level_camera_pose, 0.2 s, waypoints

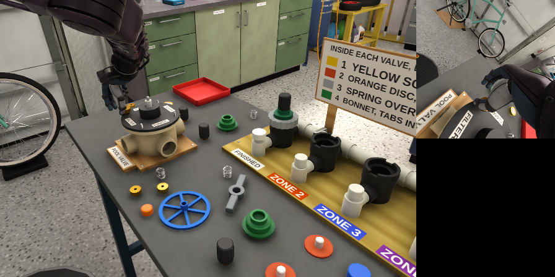R -254 356 735, 0 100 0, -72 0 70, 34, tips 15 17 104, 20 64 105, 6 64 105, -8 33 55, -18 33 50. Base. Camera 471, -2 53 85, 100 5 0
R436589434500600500428500570034t500500500i500500500m500500500r500500500l500500500 B500500500

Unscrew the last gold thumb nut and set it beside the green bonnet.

R442589433500600500428500569029t497503501i500495500m500494500l500500499
